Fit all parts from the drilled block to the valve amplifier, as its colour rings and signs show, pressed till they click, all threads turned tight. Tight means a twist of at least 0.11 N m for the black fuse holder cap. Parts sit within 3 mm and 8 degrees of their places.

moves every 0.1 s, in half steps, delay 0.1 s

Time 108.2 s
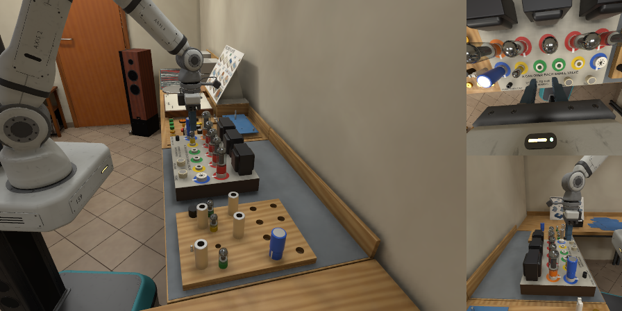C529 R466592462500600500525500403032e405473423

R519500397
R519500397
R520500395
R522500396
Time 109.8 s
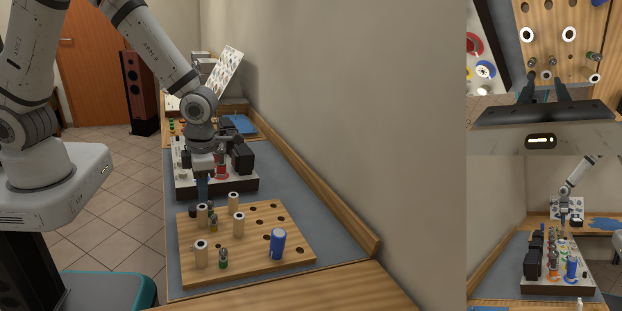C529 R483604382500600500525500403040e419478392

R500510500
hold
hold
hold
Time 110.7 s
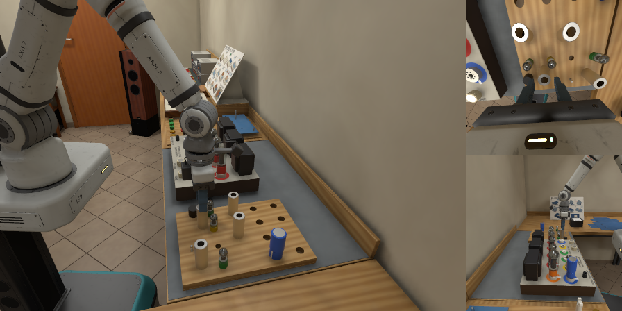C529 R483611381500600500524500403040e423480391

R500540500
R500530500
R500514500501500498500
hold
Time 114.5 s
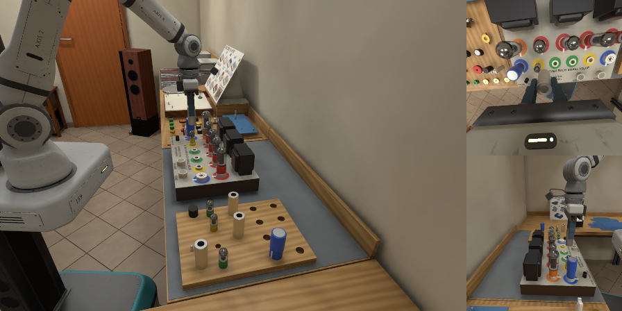C529 R462584480500600500525500403028e402473428

R496512517
R499508504
hold
hold
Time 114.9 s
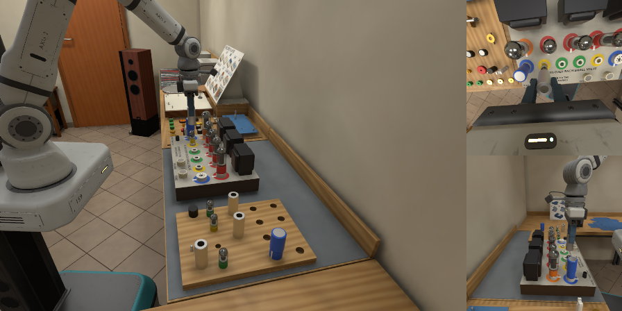C529 R462586483500600500525500403028e404475431

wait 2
R500508500
R500518500
R500530500
R500536500
R498538499
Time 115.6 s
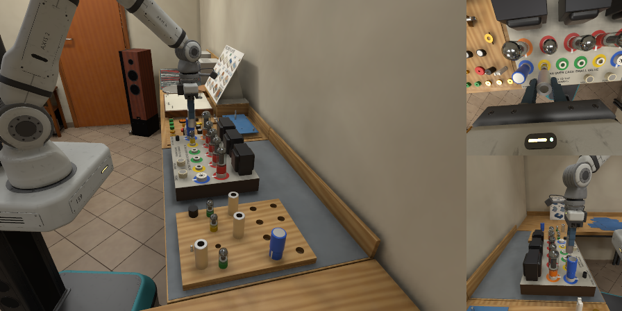C529 R462590483500600500525500403028e405476433

R500538500
R500540500
R500540500
R500540500
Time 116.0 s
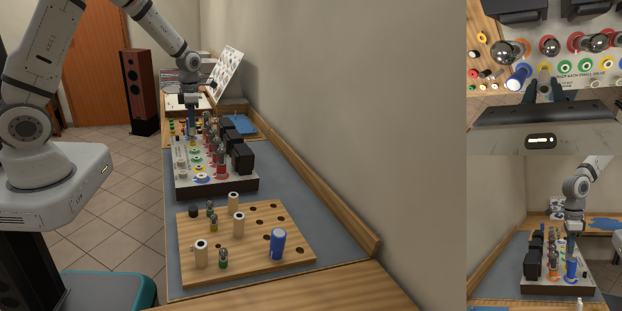C529 R462598483500600500525500403028e408478436

R500538500
R500530500
R500520500
R500514500
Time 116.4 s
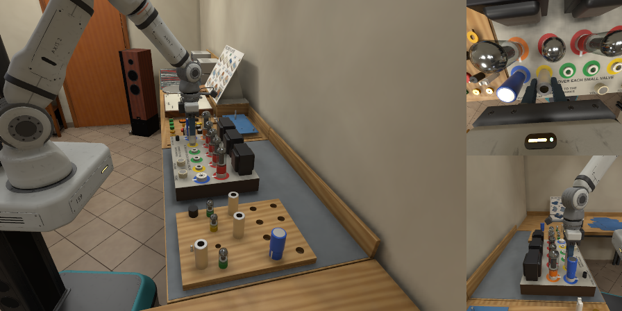C529 R462606483500600500525500403028e412481439

R500514500
R500514500
R500516500
R500522500
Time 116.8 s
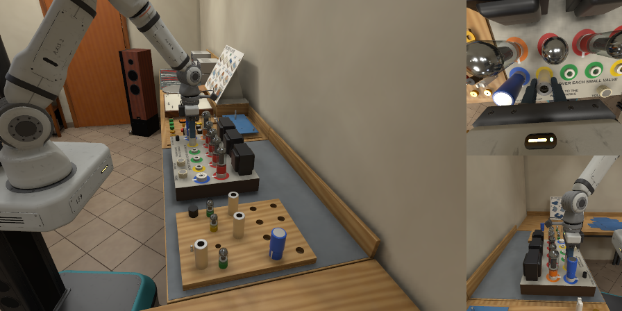C529 R462608483500600500525500403028e413482440

R500528500
hold
hold
hold
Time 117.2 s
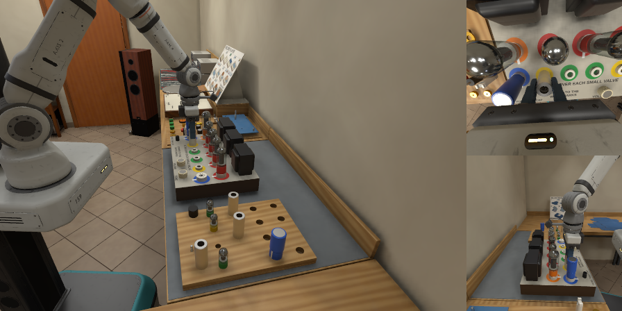C529 R462609483501600501524500403028e413483440

R497526501
R497530501
hold
hold
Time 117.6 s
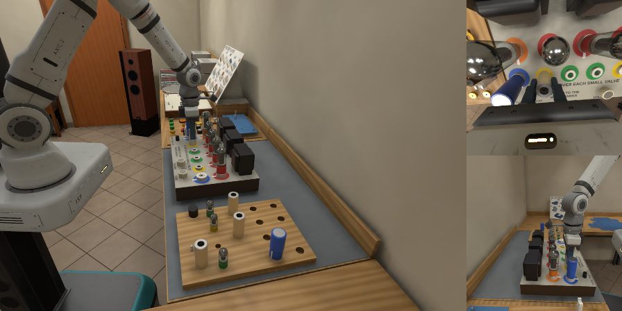C529 R462610483501600501524500403028e414483440

hold
R498512499
R498502499
R498500499
hold
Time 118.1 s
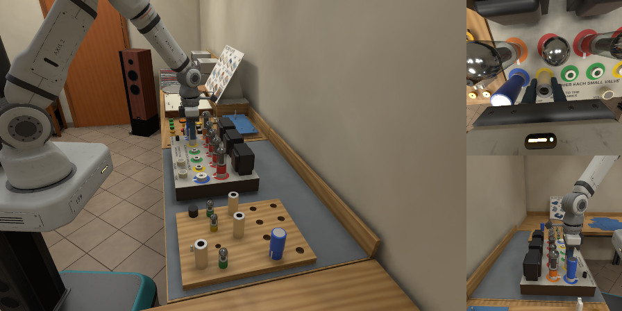C529 R462610483501600501525500403028e413483440

hold
R497500501500500500511
hold
hold
R500500500499500502500
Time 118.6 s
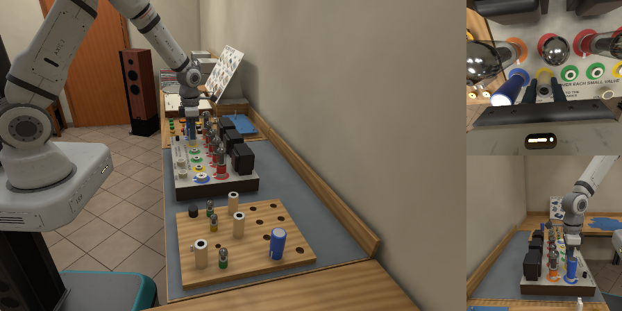C529 R462610483501600500525500403030e413483440

hold
hold
hold
hold
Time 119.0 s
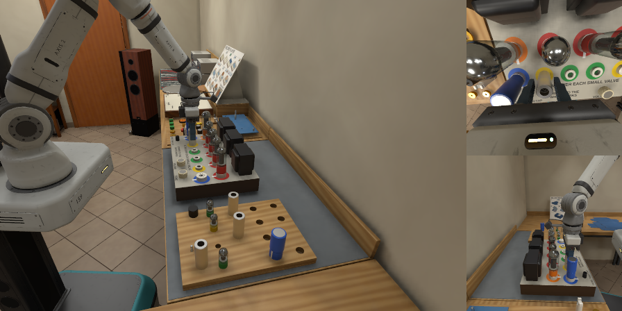C529 R462610483500600500525500403039e414483440

R500484500
R500468500
R500456500
R498454499
